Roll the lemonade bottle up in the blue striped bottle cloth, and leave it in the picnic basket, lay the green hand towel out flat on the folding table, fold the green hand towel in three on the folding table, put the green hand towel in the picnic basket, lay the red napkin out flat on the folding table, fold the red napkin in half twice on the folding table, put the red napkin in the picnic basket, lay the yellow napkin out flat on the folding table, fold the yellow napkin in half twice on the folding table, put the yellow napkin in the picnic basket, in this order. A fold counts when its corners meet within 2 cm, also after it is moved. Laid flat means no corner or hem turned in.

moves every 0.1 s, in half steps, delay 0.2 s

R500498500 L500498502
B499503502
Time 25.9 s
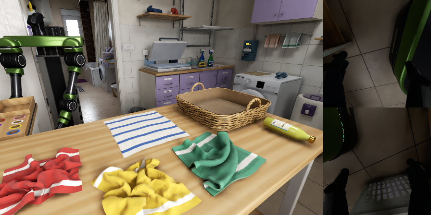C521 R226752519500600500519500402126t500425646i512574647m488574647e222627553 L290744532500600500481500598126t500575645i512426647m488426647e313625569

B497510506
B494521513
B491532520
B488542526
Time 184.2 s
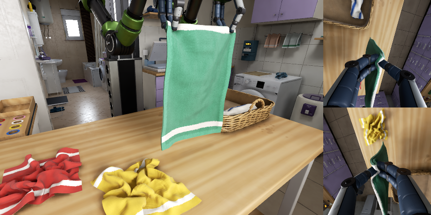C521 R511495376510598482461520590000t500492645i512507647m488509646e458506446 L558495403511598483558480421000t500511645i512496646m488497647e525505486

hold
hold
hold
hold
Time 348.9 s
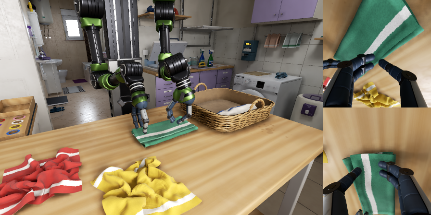C521 R481588411500600500450500587039t500455645i512511647m488512647e417555489 L519584414474597497592523467003t500508642i512489644m488488644e510543506

R497504505 L468502469509462527500
R498504502 L464502467509464527500i500495502
R498504502 L462504468509464529500t500503501
R498504502 L460504468509464529500
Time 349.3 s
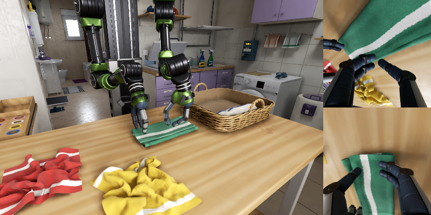C521 R480589411500600500450500587039t500455645i512511647m488512647e417555490 L514584409463593494592536488009t500513644i512487646m488487646e511539499

R497504505 L460506468511464529500
R499504504 L460506468511464529500
R499504504 L461508470511464529500
R498504502 L463508472509464529500
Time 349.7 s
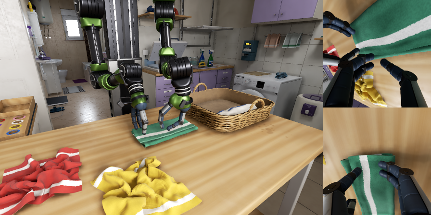C521 R480589411500600500450500587039t500455645i512511647m488512647e416555490 L507585403450586490586550508013t500516645i512485647m488486647e512534493

L463508474509464527500
R498502502 L466508477509464527500
R500502502 L468508481509464527500
R500502502 L471508485508472521500
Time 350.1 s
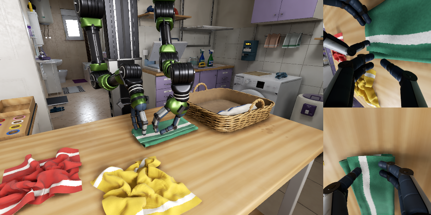C521 R480590411500600500450500587039t500455645i512511647m488512647e416555491 L501586398440578484574562528013t500516645i512485647m488486647e512530488

R500502502 L473508486504482513500
R500502502 L476506488
L476508490
R498502502 L478508491
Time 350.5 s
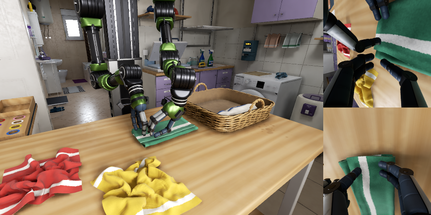C521 R480591411500600500450500587039t500455645i512511647m488512647e416555491 L496587394434572477560568541013t500516645i512485647m488486647e513527486

L479508493
L481508495
R500500502 L483508497
hold
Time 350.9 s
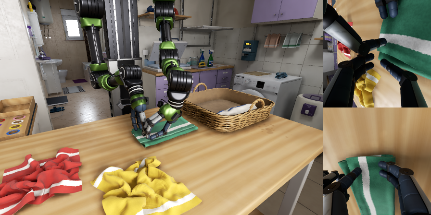C521 R480591411500600500450500587039t500455645i512511647m488512647e416555491 L492589392434571476559569542013t500516645i512485647m488486647e512525484

L494502501
hold
hold
hold
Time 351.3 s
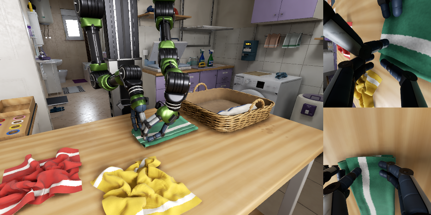C521 R480592411500600500450500587039t500455645i512511647m488512647e416555491 L490590392434571476559569542013t500516645i512485647m488486647e511524483

hold
hold
L501498504
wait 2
L497494505498506500500
L492490503496512501500
L490488502494516499500
L488488500492518499500
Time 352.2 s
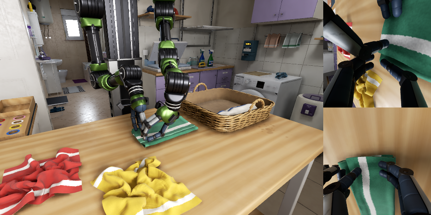C521 R480591411500600500450500587039t500455645i512511647m488512647e416555491 L490590392433571477559569541013t500516645i512485647m488486647e511524483

L488488500492520499500
L488486498492520499500
L489486498494520499500
L490488500494518499500
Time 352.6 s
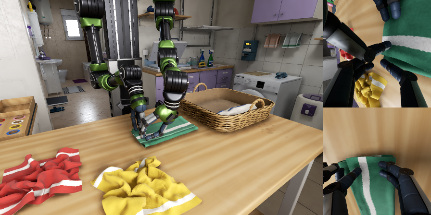C521 R480591411500600500450500587039t500455645i512511647m488512647e416555491 L488588392431570481563570532013t500516645i512485647m488486647e510524482

hold
L496494503
hold
hold
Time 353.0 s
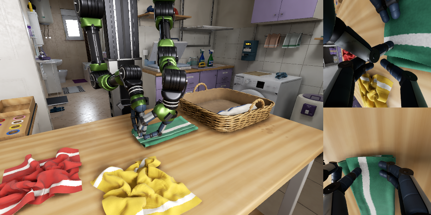C521 R480592411500600500450500587039t500455645i512511647m488512647e416555491 L486587391430570485566571525013t500516645i512485647m488486647e510522481

hold
Lt500510500
Lt500519500
Lt500519500
Lt500513500
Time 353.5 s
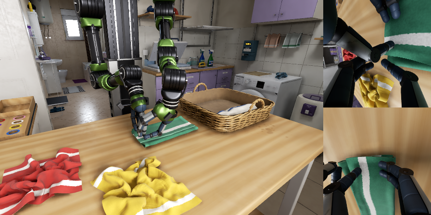C521 R480591411500600500450500587039t500455645i512511647m488512647e416555491 L486587391430570485566571524018t500520645i512485647m488486647e509522481

hold
hold
hold
hold
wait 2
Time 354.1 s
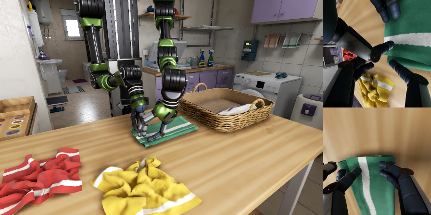C521 R480591411500600500450500587039t500455645i512511647m488512647e416555491 L486587391430570485566571524034t500537646i512485647m488486647e509522481

L499502504
L499504504
L499506504
L500506502
L500506502
L500506502
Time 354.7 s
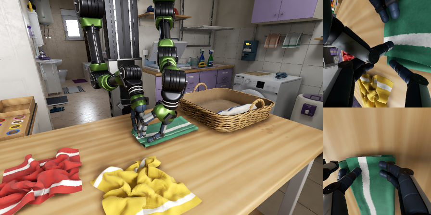C521 R480591411500600500450500587039t500455645i512511647m488512647e416555491 L486588391430570485566571524034t500537646i512485647m488486647e509522481

L501508504
L500506502
L500506502
L500506502
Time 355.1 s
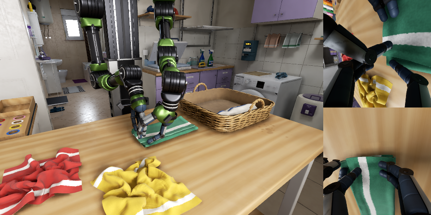C521 R480591411500600500450500587039t500455645i512511647m488512647e416555491 L486589391430570485566571524034t500537646i512485647m488486647e509522480

L501508504
L501508504
L501508504
L498508502
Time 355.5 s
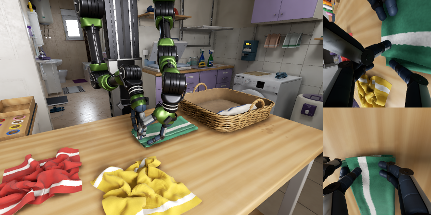C521 R480591411500600500450500587039t500455645i512511647m488512647e416555491 L486590391430570485566571524034t500536645i512485647m488486647e509521480

L500498502
L498496502
hold
L499498504
